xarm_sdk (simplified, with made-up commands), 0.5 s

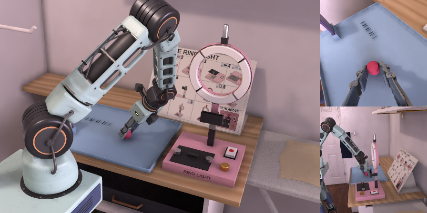R 495 35 40, 16 55 -82, 96 -28 0, 34. Base. Camera -559 -526 754, 82 34 -45, 41 -91 5
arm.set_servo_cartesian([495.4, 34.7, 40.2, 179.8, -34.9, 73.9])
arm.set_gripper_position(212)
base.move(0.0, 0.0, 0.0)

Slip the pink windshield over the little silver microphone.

arm.set_servo_cartesian([495.5, 28.3, 126.6, 179.7, -34.8, 72.2])
arm.set_gripper_position(0)
